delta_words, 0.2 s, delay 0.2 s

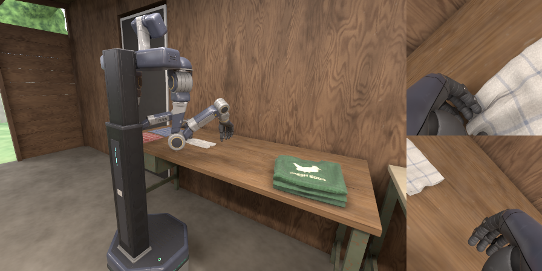R 130 321 1129, 0 100 0, 39 0 92, 40, tips 15 19 124, 21 74 125, 4 74 125, -13 75 122, -28 77 110. L -112 428 1472, 0 100 1, -61 1 -79, 25, tips 15 -28 124, 21 -69 125, 4 -69 125, -12 -65 121, -28 -67 110. Base. Camera 1243, 1 26 97, 100 -2 0

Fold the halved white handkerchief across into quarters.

R right 0 open 1t500500500i500500500m500500500r500500500l500500500 L left 1 down 4 near 1 tipaway 0 close 11t500494499i500506499m500503500r500502500l500503500 B500500500
